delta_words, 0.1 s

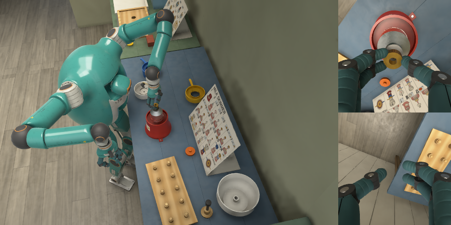R -302 1148 651, 0 100 1, 80 0 60, 24, tips 0 -21 145, 12 20 146, -12 20 146. L -124 1242 1064, -1 100 0, 57 0 82, 19, tips 0 18 145, 12 -18 146, -12 -19 146. Base. Camera 1470, -3 78 63, 100 4 0

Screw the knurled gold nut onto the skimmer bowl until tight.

R right 0 open 1t500500500i500500500m500500500 L down 5 away 1 close 15t500488495i500510496m500510497
